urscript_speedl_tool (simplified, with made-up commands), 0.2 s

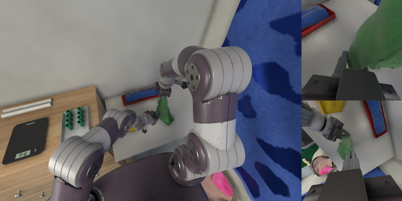R 63 533 451, -4 97 23, -3 -23 97, 2. L 47 771 474, 53 58 62, 76 0 -65, 26. Base. Head -20 52. Camera 828, 0 79 61, 100 0 0

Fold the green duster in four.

right: speedl(in_tool([0.000, 0.000, 0.000, 0.00, 0.00, 0.00]), a=5)
right: rq_move(254)
left: speedl(in_tool([-0.003, -0.009, 0.001, 0.00, -0.01, 0.00]), a=5)
left: rq_move(208)
set_base([0.000, 0.000, 0.00])
set_head([0.00, 0.00])
